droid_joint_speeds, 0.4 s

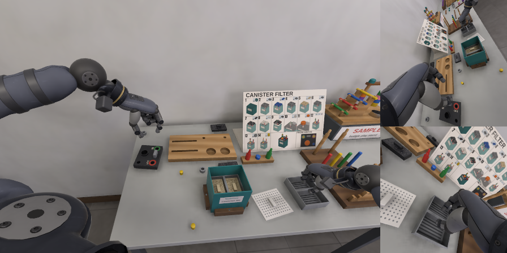R joints 58 31 -61 73 65 -55 -7, 658 -136 63, 0 0 -100, 76 65 0, 11, tips 15 28 125, 15 65 125, 6 43 74, -10 40 66, -21 39 60. L joints 56 106 -46 126 110 -57 -9, 385 370 291, 0 -1 -100, -85 52 -1, 22, tips 15 -21 124, 15 -73 125, 6 -44 74, -10 -40 66, -21 -39 60. Torso joints 766. Base. Head 33 39. Camera 123 47 629, 66 43 -62, 54 -84 0

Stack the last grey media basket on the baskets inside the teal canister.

[-0.07, -0.04, -0.01, -0.09, -0.02, 0.09, -0.06, 0.89, 0.000, 0.000, 0.000, 0.000, 0.000, 0.000, 0.000, 0.000, 0.000, 0.000, 0.000, 0.000, 0.000, 0.000, 0.000, 0.00, -0.01, 0.00, 0.00, 0.00, 0.00, 0.00, 0.77, 0.000, 0.000, 0.000, 0.000, 0.000, 0.000, 0.000, 0.000, 0.000, 0.000, 0.000, 0.000, 0.000, 0.000, 0.000, 0.000, 0.000, 0.000, 0.000, 0.00, 0.00]
